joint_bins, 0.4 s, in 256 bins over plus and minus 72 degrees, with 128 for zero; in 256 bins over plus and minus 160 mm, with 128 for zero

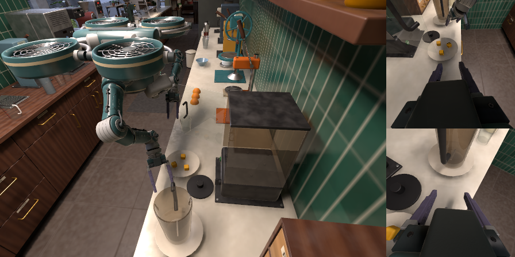R joints 38 72 -102 118 3 -84 145, 220 -417 69, 33 -61 -72, -88 -48 0, 70. L joints 60 51 -110 134 23 -23 26, 194 -24 172, 10 -80 -59, -99 -13 0, 42. Torso joints 753. Camera 424 -892 798, -10 77 -63, 99 11 -3

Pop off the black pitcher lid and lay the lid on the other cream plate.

127 127 128 136 127 119 129 222 128 128 128 128 128 128 128 133 128
